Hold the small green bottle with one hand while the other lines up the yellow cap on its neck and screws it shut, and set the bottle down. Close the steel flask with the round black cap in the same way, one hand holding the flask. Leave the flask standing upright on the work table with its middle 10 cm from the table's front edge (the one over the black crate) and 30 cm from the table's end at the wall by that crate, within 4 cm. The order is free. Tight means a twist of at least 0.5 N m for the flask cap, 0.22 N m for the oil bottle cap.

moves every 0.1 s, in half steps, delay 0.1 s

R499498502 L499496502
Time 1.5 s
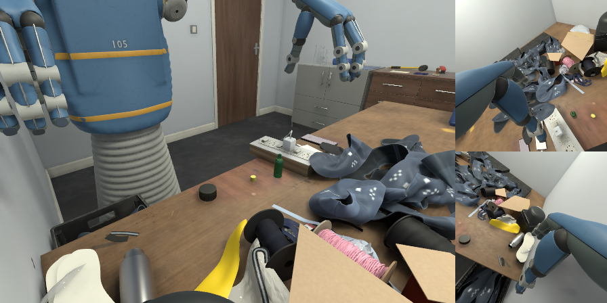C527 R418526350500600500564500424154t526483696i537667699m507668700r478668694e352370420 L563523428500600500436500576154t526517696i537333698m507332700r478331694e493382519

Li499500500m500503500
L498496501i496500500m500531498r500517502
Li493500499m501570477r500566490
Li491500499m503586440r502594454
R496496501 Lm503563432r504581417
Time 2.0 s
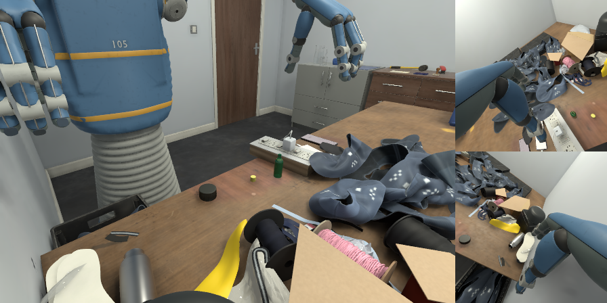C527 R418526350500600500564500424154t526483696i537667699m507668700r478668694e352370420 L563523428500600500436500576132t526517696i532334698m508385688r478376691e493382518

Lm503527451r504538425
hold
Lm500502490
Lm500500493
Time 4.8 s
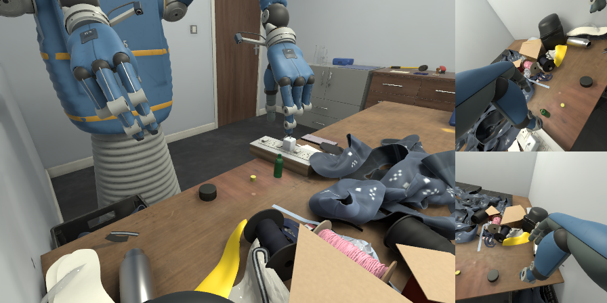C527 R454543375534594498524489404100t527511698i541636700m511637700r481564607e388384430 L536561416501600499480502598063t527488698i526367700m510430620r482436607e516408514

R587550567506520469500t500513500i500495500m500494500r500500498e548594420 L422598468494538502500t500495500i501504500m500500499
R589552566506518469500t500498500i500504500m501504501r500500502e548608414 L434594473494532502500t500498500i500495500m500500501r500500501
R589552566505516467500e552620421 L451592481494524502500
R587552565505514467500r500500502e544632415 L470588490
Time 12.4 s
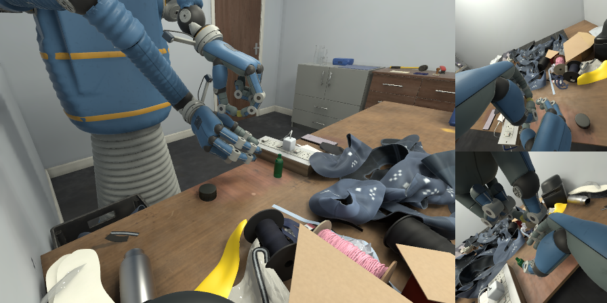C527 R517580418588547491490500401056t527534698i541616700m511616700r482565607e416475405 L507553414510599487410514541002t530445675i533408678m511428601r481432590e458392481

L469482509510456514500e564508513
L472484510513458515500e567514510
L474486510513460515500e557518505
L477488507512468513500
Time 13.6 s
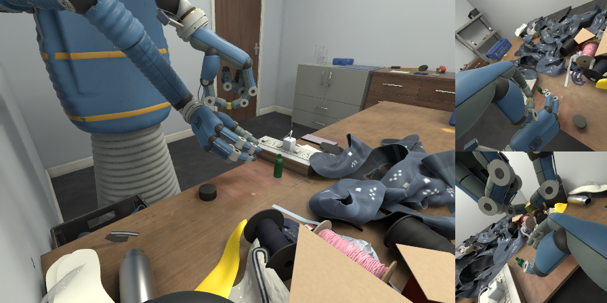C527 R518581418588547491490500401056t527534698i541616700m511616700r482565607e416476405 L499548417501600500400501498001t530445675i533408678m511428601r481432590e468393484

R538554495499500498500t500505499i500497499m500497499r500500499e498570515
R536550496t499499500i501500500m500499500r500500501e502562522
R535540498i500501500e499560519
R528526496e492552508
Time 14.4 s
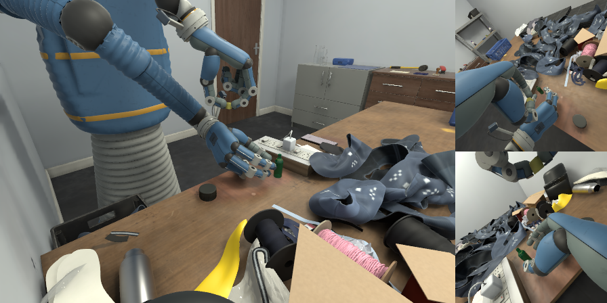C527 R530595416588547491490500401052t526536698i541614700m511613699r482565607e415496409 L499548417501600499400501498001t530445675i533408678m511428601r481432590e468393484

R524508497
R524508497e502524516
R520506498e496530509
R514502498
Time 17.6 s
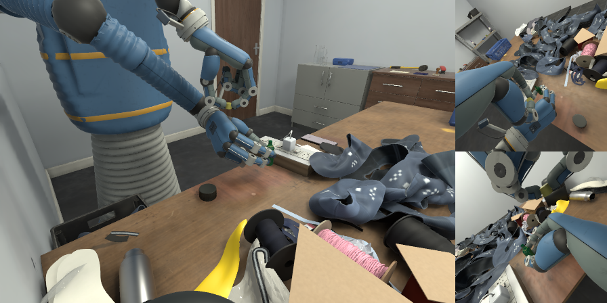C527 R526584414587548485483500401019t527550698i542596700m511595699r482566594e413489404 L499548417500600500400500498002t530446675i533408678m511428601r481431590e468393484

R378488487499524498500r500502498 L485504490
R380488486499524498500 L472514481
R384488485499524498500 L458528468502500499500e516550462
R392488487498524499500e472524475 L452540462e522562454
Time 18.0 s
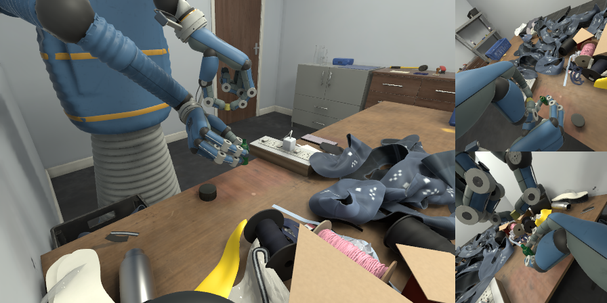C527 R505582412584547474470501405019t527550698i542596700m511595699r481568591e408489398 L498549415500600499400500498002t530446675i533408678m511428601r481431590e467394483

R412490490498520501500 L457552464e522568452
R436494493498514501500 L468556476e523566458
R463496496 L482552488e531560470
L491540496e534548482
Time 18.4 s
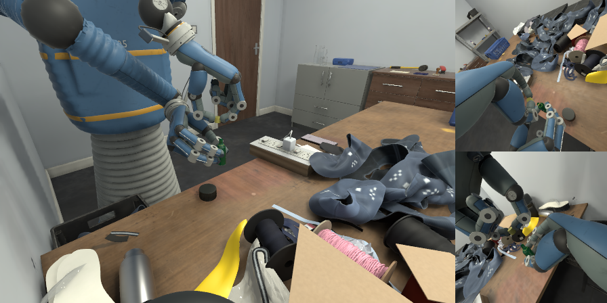C527 R488580409581547465460500409019t527551698i542596700m511595699r482568591e404492394 L490559409501600501400501498002t530446675i533408678m511428601r481431590e471406474

L498524501
hold
R499498502500502500500 L499500502499500502500
hold
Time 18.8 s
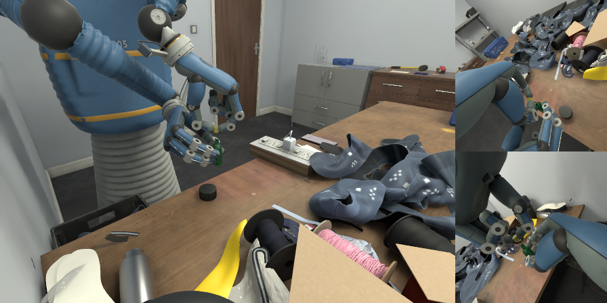C527 R487580408580547463459500409019t527551698i542596700m511595699r482568591e404493394 L490563409501600501400501498002t530446675i533408678m511428601r481431590e473409473

hold
R498496501
hold
hold
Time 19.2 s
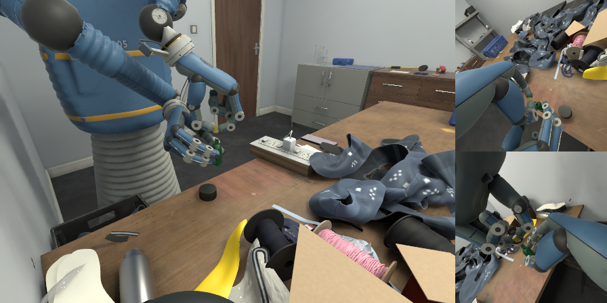C527 R487581408580547463458500409019t527551698i542596700m511595699r482568591e404493394 L490563409500600500400500498002t530446675i533408678m511428601r481431590e474409473

hold
L499498502
hold
hold
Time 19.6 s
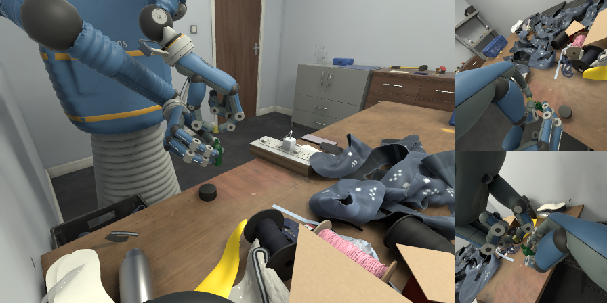C527 R487580408580547463458500409019t527551698i542596700m511595699r482568591e404493394 L490563409500600500400500498002t530446675i533408678m511428601r481431590e474409474

L501510502498500494500
L500520500498500492500e500534477
L500528500498500492500e512544478
L499524498e525544485
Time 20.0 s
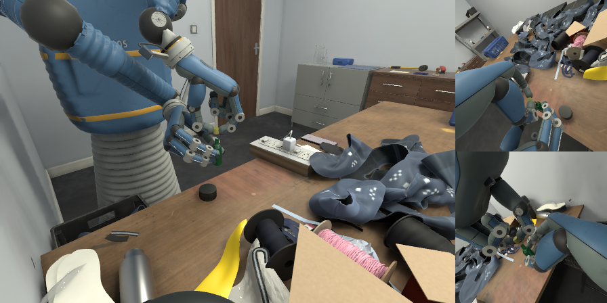C527 R487580408580547463458500409019t527551698i542596700m511595699r482568591e404493394 L490566409502600500400502498002t530446675i533408678m511428601r481431590e473412471

Le523534492
hold
L499498502
hold
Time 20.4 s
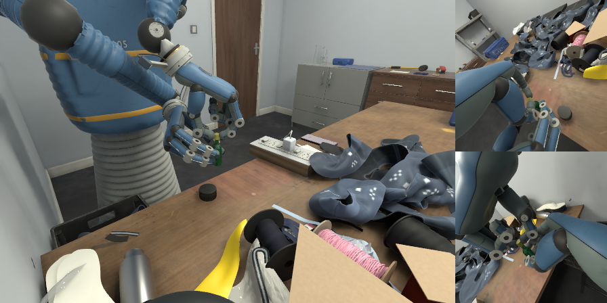C527 R487581408580547463458500409019t527551698i542596700m511595699r481568591e404493394 L490568408504600500400504498002t530446675i533408678m511428601r481431590e475415471

hold
hold
hold
Lt501495499i501507497
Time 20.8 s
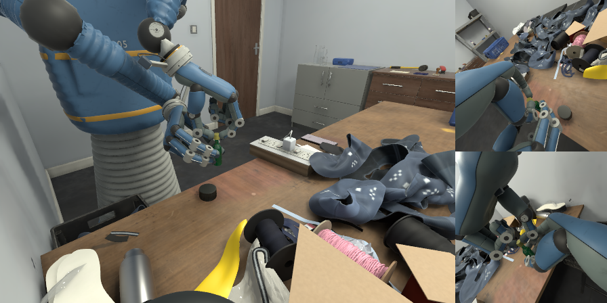C527 R487580408580547463458500409019t527551698i542596700m511595699r482568591e404493394 L490568408504600499400504498002t530446675i533408678m511428601r481431590e475415471

Rt504531490r500501499 L498500501
L498504501
L499508502501500502500
L501510502501500504500
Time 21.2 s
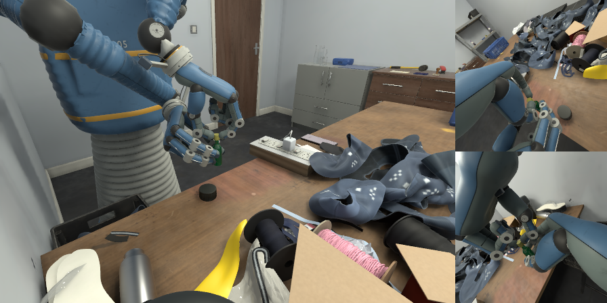C527 R487580408580547463458500409019t527551698i542596700m511595699r481569590e404493394 L490569408504600499400503498002t530446676i533409678m511428601r481431590e475415471

L501508502502500506500
L501508502
L499506502
L499506502
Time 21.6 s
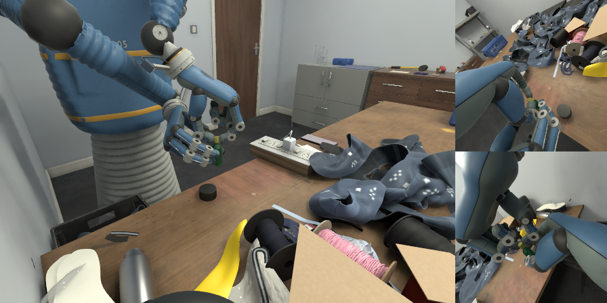C527 R487580408580547463458500409019t527551698i542596700m511595699r481569590e404493394 L491571408501600500400501498002t530446676i533409678m511428601r481431590e478417471

L498504501498500501500
hold
hold
hold
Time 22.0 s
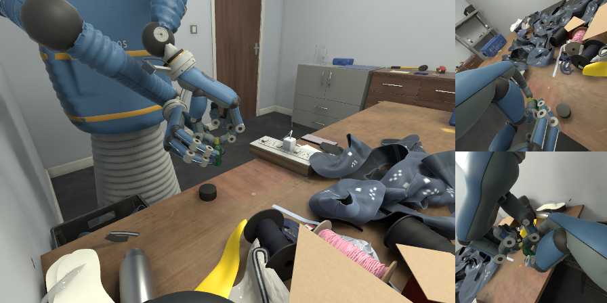C527 R487581408580547463458500409019t527551698i542596700m511595699r481569590e404493394 L491572408500600500400500498002t530446676i533409678m511428601r481431590e478417470

Lt501491497i501507496m500500501r500501501
L499498502500504500500t502485494i502513493m500500502r500501502
L499498502500524500500t503480492i504517490m500500501r500501501
L501498502500548500500
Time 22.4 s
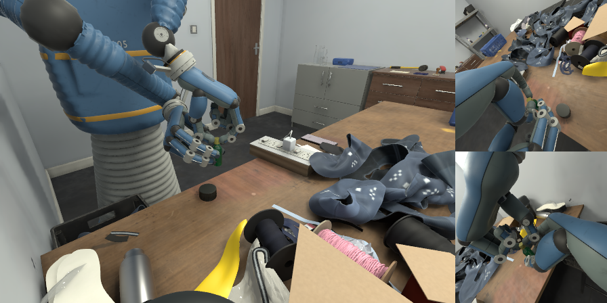C527 R487581408580547463458500409019t527551698i542596700m511595699r481569590e404493394 L491572408500600500400500498001t530446676i533409677m511428602r481432591e478417471

L502498501500574500500i503518490m500500499r500499499
L502498499500592500500e528468534
L502498499500602500500
L501498502500602500500
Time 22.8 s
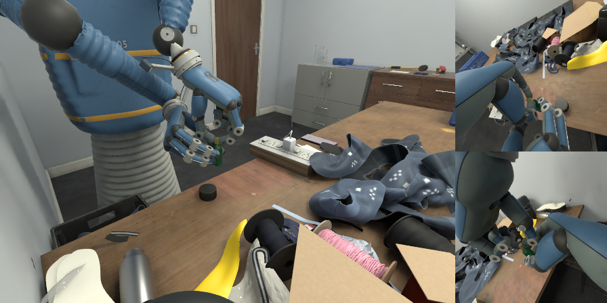C527 R487581408580548463458500409019t527551698i542596700m511595699r481569590e404493394 L491572408501600500410501543000t531445676i533409677m511428602r481431591e482411477

L499500502501600502500
L498500501499600502500
L498500501499604502500
L500498500499608502500
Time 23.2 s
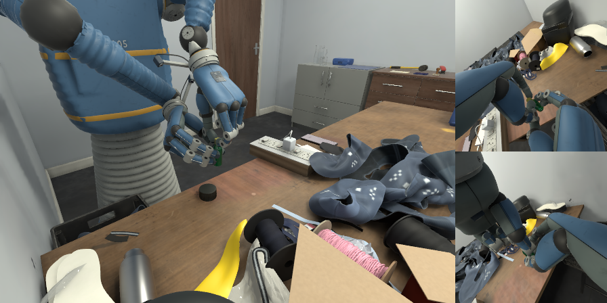C527 R487581408580548463458500409019t527551698i542596700m511595699r481569590e404493394 L491572407501600501451499587000t531445676i533409677m511428602r481431591e497410488

Rt504531490i497483494 L500498500499604502500
L501498502499590502500
L501498502497566503500
L501500502496538501500
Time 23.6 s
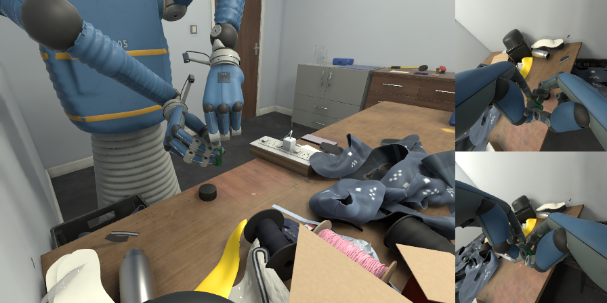C527 R487581408580548463458500409019t528551698i542597700m511595699r481569590e404493394 L491572407501600501504498600000t531445676i533409677m511428602r481431591e510415498

hold
hold
hold
L500498500t501485494i503515493m500500499
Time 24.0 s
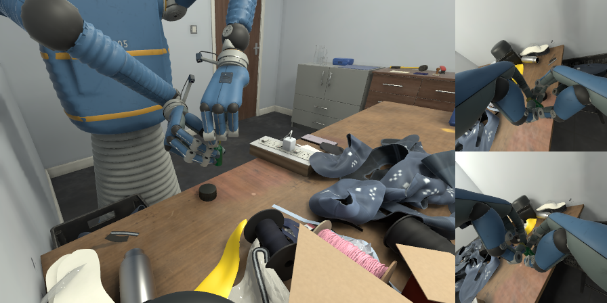C527 R487581409580548463458500409019t527550698i542596700m511595699r481569590e404493394 L491572407501600500521500598000t531445676i533409677m511428602r481431591e516419503

L500498500501498502500t500494498i501506498m500500499
Lt500501500i500499500m500500501
Lt500502500i500498500m500500501
Lt500503500i499497500
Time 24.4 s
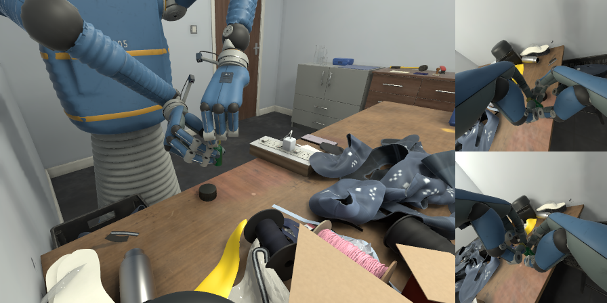C527 R487581409580548463458500409019t527550698i542596700m511595699r481569590e404493394 L491572407500600500521500598002t531446676i533408678m511428601r481431591e517419503

Lt500504500i499497500
Lt499505500i499494500m500501507r500503506
Lt499502500i499494500m500500509r501504510
Lt499500500i500496500m500500510r501504511
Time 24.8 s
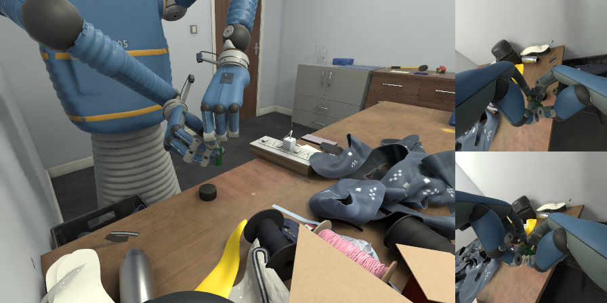C527 R487580408580547463458500409019t527551698i542596700m511595699r481569590e404493394 L491573407500600500521500598008t531450676i532404678m511429603r481432592e517419503

Lm500500509r500501509
L498496501499498498500m500502506r500500506
L498496501499478498500m500501506
L496496501500454500500
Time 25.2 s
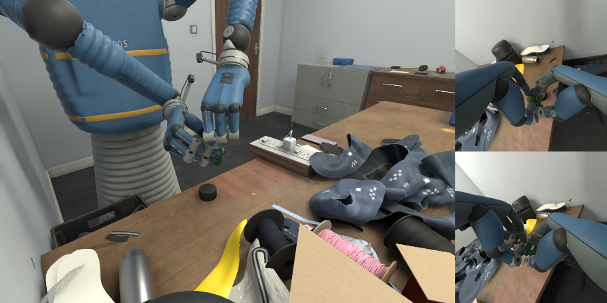C527 R487580408580547463458500409019t527551698i542596700m511595699r481569590e404493394 L491572407500600500520500598010t530450676i532400678m511430616r481435604e517419503

L496496501500426500500r500500501e434468444
L495498504500406500500
L497498505501396498500
L498498507501394498500e365470397
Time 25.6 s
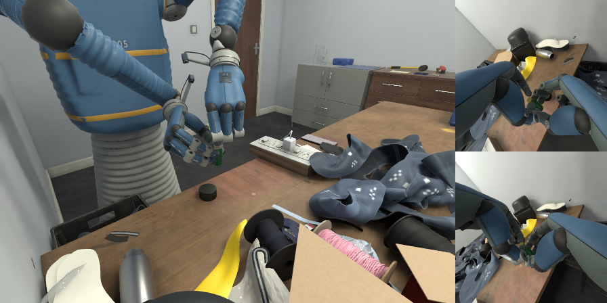C527 R487580408580547463458500409019t527551698i542596700m511595699r481569590e404493394 L491572407498600499475501597009t530450676i532400678m511430619r482435606e504412493

L498498507503398497500e357480399
L497498505503400495500e379498411
L495498504503402497500e436530435
L493498504503398497500e477556448
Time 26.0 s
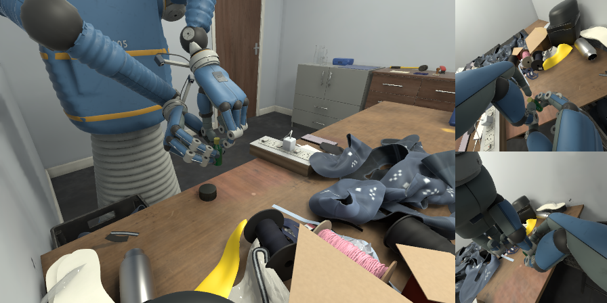C527 R487580408580547463458500409019t527551698i542596700m511595699r481569590e404493394 L492572407499600498423500564010t530450676i532400678m511430619r482435606e486410480

L492500508506398498500t500499500e486564452
L492502508504408499500
L491500505504430501500
L490500503502460499500t500499500
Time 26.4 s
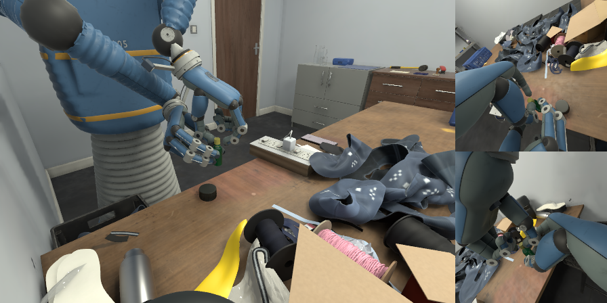C527 R487581408580547463458500409019t528551698i542596700m511595699r481569590e404493394 L491572408500600499401501516010t529450676i532400678m511430619r482435606e484417474

L494498502502484499500t500499500
Rm499487495
hold
hold
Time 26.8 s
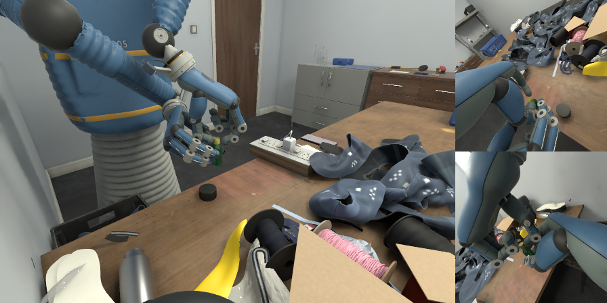C527 R487580408580547463458500409019t527551698i542596700m511595699r481569590e404493394 L490573408501600500400501498009t529449676i532400678m511430619r482435606e483420471

L498496501500500500500t500496500i500504501
hold
Lt500501500i500504500
Li500505500
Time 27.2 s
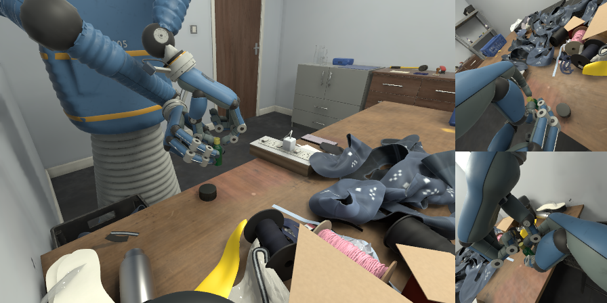C527 R487580408580547463458500409019t527551698i542596700m511595699r481569590e404493394 L490572408500600500400500498005t530447676i532402679m511430619r482435606e483420471

Li500505500
Li500505500
Li501505500
Li501506500
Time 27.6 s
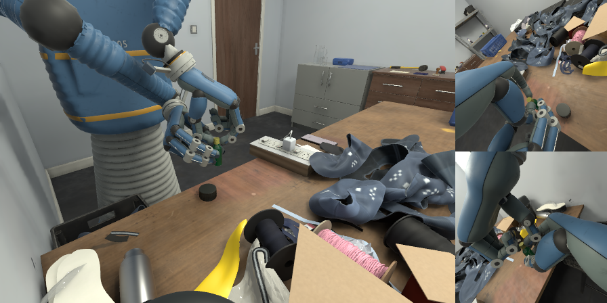C527 R487580408580547463458500409019t527551698i542596700m511595699r481569590e404493394 L490572408501600500400501498005t529450676i533407679m511430619r482435606e483420471

Lt501494498i501504497m500500499r500500499
Lt501488496i501508495m500500495r500500495
Lt502483494i502512492m500501495
Lm500501495r500500495
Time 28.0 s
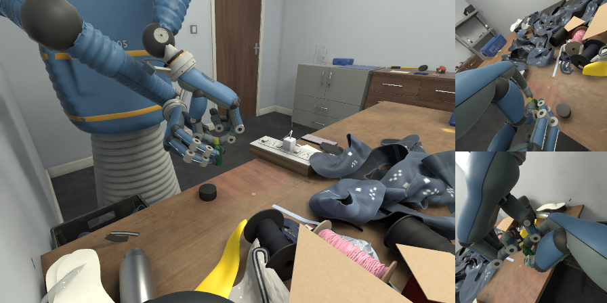C527 R487580408580547463458500409019t528551698i542596700m511595700r481569590e404493394 L491572408501600500400501498002t530448676i533410678m511430618r482435605e483420471

L499496502500508500500t502485495i503514493m500500495r500500495
L500496500500530500500m500500495
L502496499500556500500m500500495r500499496
L502496499500584500500t502484494i502515492m500500495r500499496
